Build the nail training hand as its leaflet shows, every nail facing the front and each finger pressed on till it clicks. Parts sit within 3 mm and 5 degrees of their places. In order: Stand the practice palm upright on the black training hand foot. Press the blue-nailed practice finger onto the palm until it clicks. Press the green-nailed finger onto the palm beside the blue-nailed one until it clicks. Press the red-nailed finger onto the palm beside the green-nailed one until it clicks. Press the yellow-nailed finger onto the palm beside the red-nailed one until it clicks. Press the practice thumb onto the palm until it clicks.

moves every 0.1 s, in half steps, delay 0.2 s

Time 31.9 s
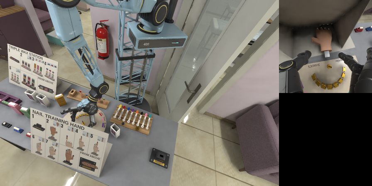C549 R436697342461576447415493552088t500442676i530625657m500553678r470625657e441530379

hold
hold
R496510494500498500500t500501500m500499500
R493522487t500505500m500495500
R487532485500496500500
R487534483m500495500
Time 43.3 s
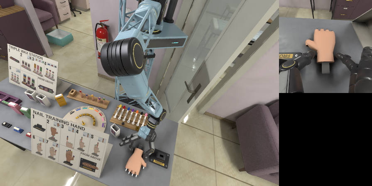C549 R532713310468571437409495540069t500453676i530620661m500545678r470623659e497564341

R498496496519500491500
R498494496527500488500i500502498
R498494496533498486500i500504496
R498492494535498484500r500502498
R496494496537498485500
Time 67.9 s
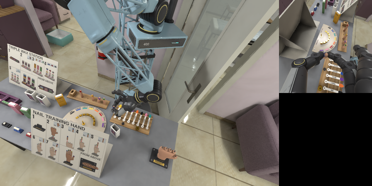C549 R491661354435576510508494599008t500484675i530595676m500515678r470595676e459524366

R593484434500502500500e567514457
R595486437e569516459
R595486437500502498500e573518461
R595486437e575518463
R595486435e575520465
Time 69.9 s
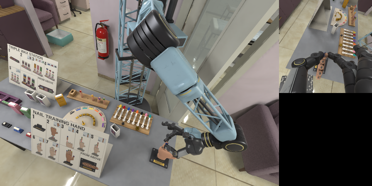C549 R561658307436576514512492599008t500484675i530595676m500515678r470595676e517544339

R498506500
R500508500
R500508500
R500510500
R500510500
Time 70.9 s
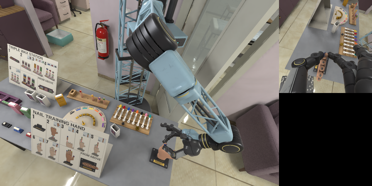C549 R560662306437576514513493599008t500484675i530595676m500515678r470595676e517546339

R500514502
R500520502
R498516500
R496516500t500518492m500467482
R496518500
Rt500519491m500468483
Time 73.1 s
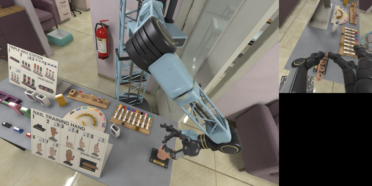C549 R561664306437576514513492599008t500484675i530595676m500515678r470595676e517548338

Rm500500499
Rt500500499m500500499
Rt500497500m500502500
Rt500496500m500504500
Rt500496500
Rt500497500i500511494r500511494
R500498500i500517491r500517491
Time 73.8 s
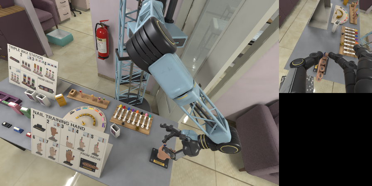C549 R561664306437576514513493599017t500479675i530595676m500520678r470595676e517548338

R500484500t500498501i500517490m500501500r500517490
R498468502t500496501i500515490m500503500r500515490
R493448508t500496501i500513490r500513491
R483442517i500510492r500510493
R459450539i500506495r500506495
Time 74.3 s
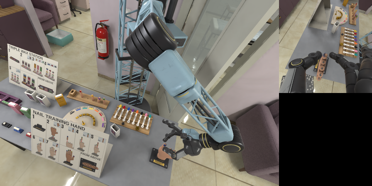C549 R560660306437576514513493599024t500476676i530616664m500523678r470616664e516546339

R437468562e430458519
R423488575500498500500t500499500i500502499e418466522
R418504578e422476523
R418516578502498500500m500501500r500501499e428482523
R420522579e432490523
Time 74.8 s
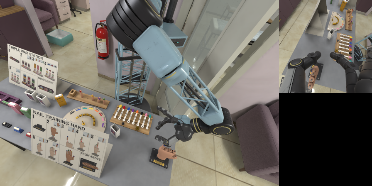C549 R547651319437577512511494599028t500473676i530625657m500524678r470624658e503534343

R420526577e434494523
R420528577502500500500e436496524
R422528577e440500524
R422528577502498500500e440500526
R420530577e440502528
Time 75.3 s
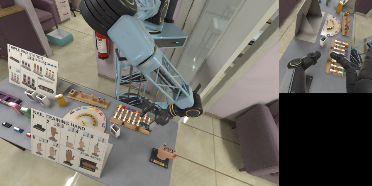C549 R527657339437577512510493599029t500473676i530625657m500525678r470625657e485531349

R420530577e438502530
R422530577e440506530
R422530577502498500500e444506530
R422532577e446508530
R423532575e444510532
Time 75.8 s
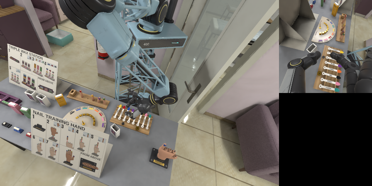C549 R507665359437576511509493599029t500473676i530625657m500525678r470625657e470531356

R423532575500500500500e439514536
R422534575e443516536
R423536575500498500500e443520538
R425538573e445522538
R427544571e445528538
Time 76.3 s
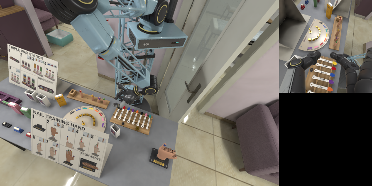C549 R489673376436576511508493599029t500473676i530625657m500525678r470625657e456534365

R427548567500498500500e447532538
R434550559
R444548548
R462540533
R476528520
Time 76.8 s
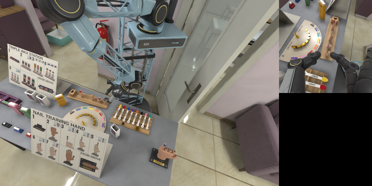C549 R469686395436576509506493600029t500473676i530625657m500525678r470625657e442542375

R489514509
R496504504
hold
hold
hold
R502512500
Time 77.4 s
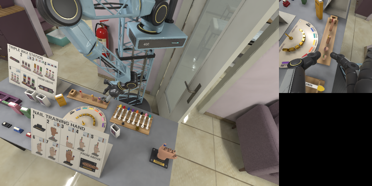C549 R465691399436576509506493600029t500473676i530625657m500525678r470625657e439547377

R502526500
R502536500e498538496
R502538500e498538496
R502536502e498538498
R500530502
R500516500
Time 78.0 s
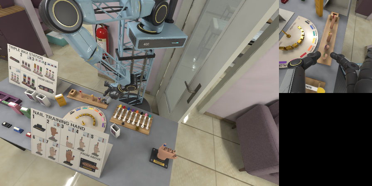C549 R465696398436576510506493600029t500473676i530625657m500525678r470625657e439553377

hold
hold
Rt500502500m500499500
Rt500505500m500496500
hold
Rt500505500m500496500
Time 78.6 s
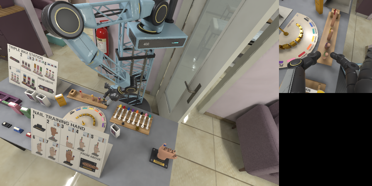C549 R465701399436576509506493600029t500473676i530625657m500525678r470625657e439557376

Rt500505500m500496500
Rt500505500m500496500
Rt500505500m500496500
Rt500505500m500496500
Rt500501500m500499500
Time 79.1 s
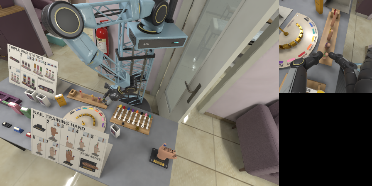C549 R465701399436576509506493600016t500480676i530625657m500519678r470625657e439557376

Rt500507497i500498502m500487495r500496503
Rt500515493i500494505m500475489r500493506
Rt500520490i500492507m500468484r500493506
R500498500i500492506r500492506
R500484500t500520491i500492506m500469484r500492506
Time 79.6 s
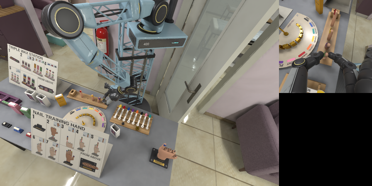C549 R465701399436576509506493600010t500483676i530623659m500517678r470621660e439557376

R500470500i500492506r500492506
R500464500i500492505r500492505
R500466500i500492505r500492505
R500478500i500494504r500492505
Ri500493504r500492505
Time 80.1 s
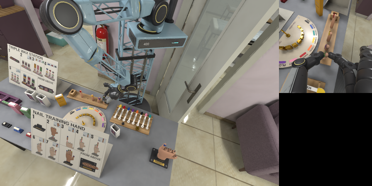C549 R465696399436576509506493600009t500484675i530610669m500516677r470610669e439553377

Ri500495503m500468484r500493504
hold
hold
R506486494
R517472487502502500500
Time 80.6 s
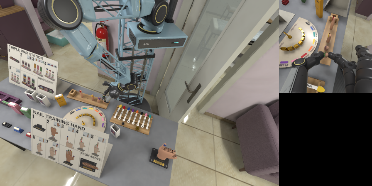C549 R465693399436576509506493600009t500484675i530601674m500516677r470599675e439550377

R530452476e513460493
R540440467
R553430458500502500500
R564430450
R574438441502502500500e548452467
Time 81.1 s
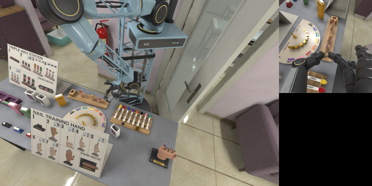C549 R470685394436576511507492599009t500484675i530601674m500516677r470598675e442543375

R579448437502502500500e553468464
R583462434e557480458
R585472432500502500500e561492456
R589476430e561498456
R587476430500502500500e563500458
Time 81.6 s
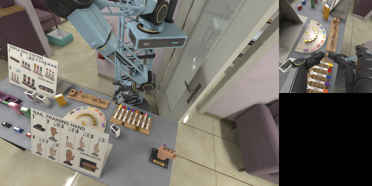C549 R488670380437577512508491599009t500484675i530601674m500516677r470598675e454532367

R585476430500502500500e565500461
R585476430500502500500e561500464
R585472430500502500500e558500468
R583472430502502500500e558500470
R583472430500502500500e562500470
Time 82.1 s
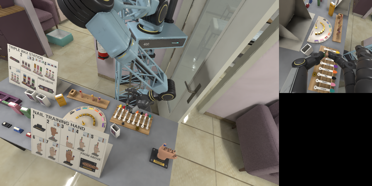C549 R511664362437577513510491599009t500484675i530601674m500516677r470598675e470531356

R583470428500502500500e562498472
R583470430500502500500e562498474
R583470430500502500500e562500476
R583470428e564504476
R581470426500502500500e566506479
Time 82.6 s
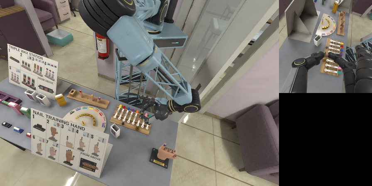C549 R532656344438577516513490599009t500484675i530601674m500516677r470598675e486531349

R581474426e568510479
R580478423500502500500e572516479
R578486421e576520479
R576494419e574528481
R564506422498500500500
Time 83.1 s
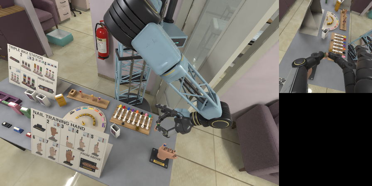C549 R552649325438576518515489598009t500484675i530601674m500516677r470598675e503534343

R549518429
R528526448
R514524467
R503516484
hold
